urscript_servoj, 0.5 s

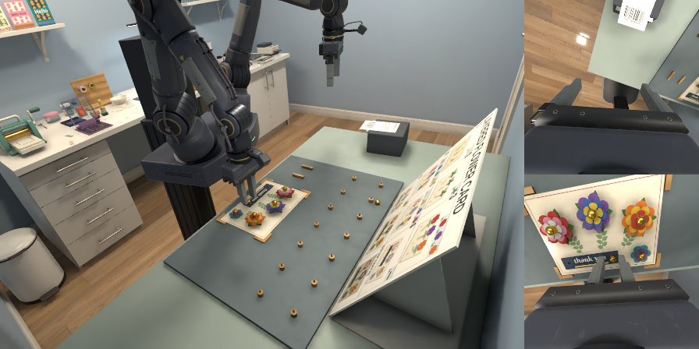R joints -10 20 -33 129 -18 28 14, 319 -308 39, 0 0 -100, -33 -94 0, 25. L joints -22 24 -9 89 -17 73 19, 469 162 228, 0 0 -100, 0 -100 0, 110. Torso joints 503. Base. Camera 653 -888 522, -37 76 -53, 92 36 -13
servoj([-0.1707, 0.3449, -0.5742, 2.2560, -0.3146, 0.4843, 0.2461]) # right
rq_move(197) # right
servoj([-0.3863, 0.4112, -0.1605, 1.5544, -0.2894, 1.2777, 0.3340]) # left
rq_move(0) # left
set_torso([0.503])
set_base([0.000, 0.000, 0.0000])

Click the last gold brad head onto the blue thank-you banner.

servoj([-0.2188, 0.4558, -0.4854, 1.9697, -0.2163, 0.6971, 0.2866]) # right
